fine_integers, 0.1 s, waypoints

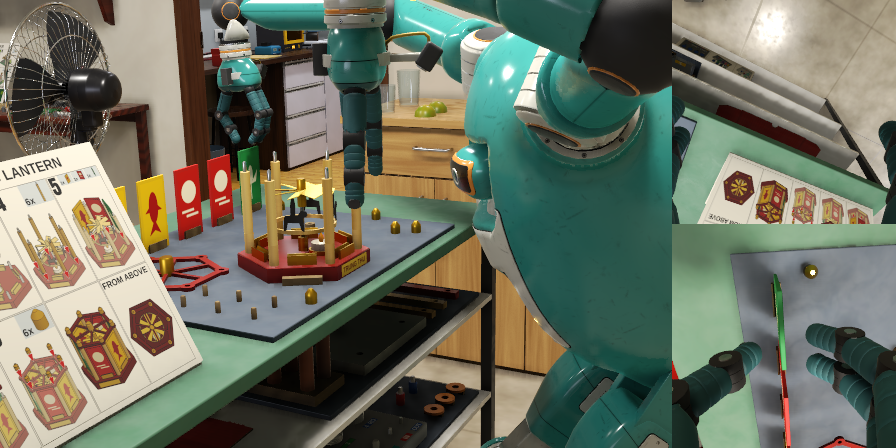R 519 -505 161, -6 4 -100, -86 50 7, 30, tips 0 -24 145, 12 23 147, -12 23 147. L 327 354 254, 0 1 -100, 10 99 1, 126, tips 0 75 145, 12 -74 147, -12 -74 147. Base. Camera 355 1257 445, 0 -97 -26, -100 1 -4
51870,-50454,16132,15461,-26939,-934,2959,0,-2382,14504,1151,2271,14688,-1152,2302,14663,32723,35427,25388,1651,31365,95,12610,0,7514,14544,1151,-7404,14655,-1152,-7404,14655,0,0,0

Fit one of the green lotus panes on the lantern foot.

51843,-50399,16143,15451,-26949,-918,2835,0,-2237,14553,1151,2016,14691,-1152,2096,14666,32771,35387,25443,1651,31366,96,12610,0,7514,14544,1151,-7404,14655,-1152,-7404,14655,-39,23,-3
